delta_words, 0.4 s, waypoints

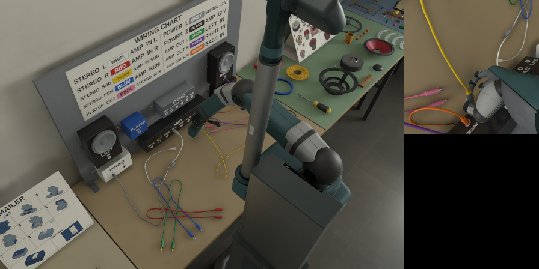R -26 1279 1109, 14 65 75, -63 64 -43, 0, tips 18 35 106, 23 55 108, 6 45 63. Base. Camera 1326, 0 77 64, 100 0 0

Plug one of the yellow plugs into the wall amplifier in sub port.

R left 14 down 1 away 12 tipnear 2 ccw 8 tipright 6 open 1t501505498i496494496m500500500 B500500500
